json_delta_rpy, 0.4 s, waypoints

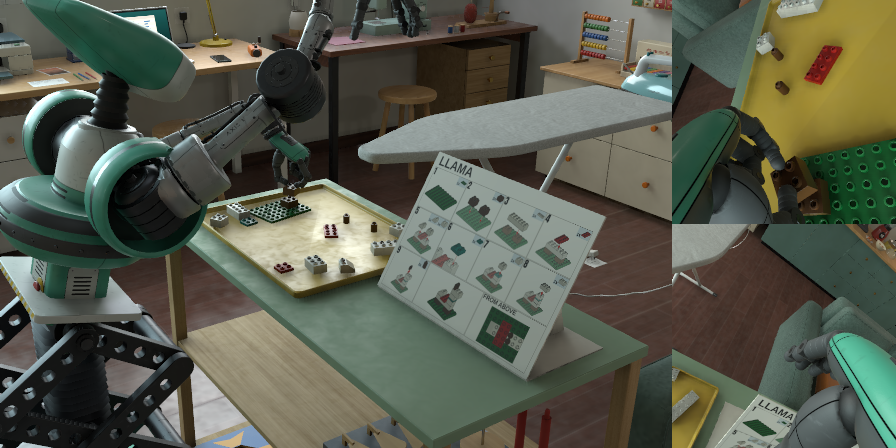R 600 -131 1265, -1 1 -100, 100 -9 -1, 96, tips 15 -12 123, 21 106 124, 4 106 125, -13 107 122, -28 104 102. L 618 257 824, 0 2 -100, -52 85 2, 8, tips 18 -31 107, 18 -62 108, 6 -45 62, -10 -42 56, -22 -41 51. Base. Camera -352 -1435 1536, 50 77 -38, 84 -54 0

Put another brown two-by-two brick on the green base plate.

{"right": {"position": {"x": 0.0, "y": -0.1, "z": -0.1}, "rotation": {"roll": 0.0, "pitch": 0.0, "yaw": 0.3}}, "left": {"position": {"x": -54.1, "y": -0.6, "z": -10.0}, "rotation": {"roll": -0.3, "pitch": 0.6, "yaw": -16.5}, "grip": 0.00, "thumb": {"thumb_x": 0.2, "thumb_y": -7.8, "thumb_z": -3.5}, "index": {"index_x": 1.1, "index_y": 7.2, "index_z": -3.7}, "middle": {"middle_x": 0.0, "middle_y": -0.1, "middle_z": -0.1}, "ring": {"ring_x": -0.3, "ring_y": -0.3, "ring_z": -0.2}, "little": {"little_x": 0.4, "little_y": 0.0, "little_z": 0.1}}, "base": {"forward": 0.3, "left": -0.2, "turn_left": 0.1}}
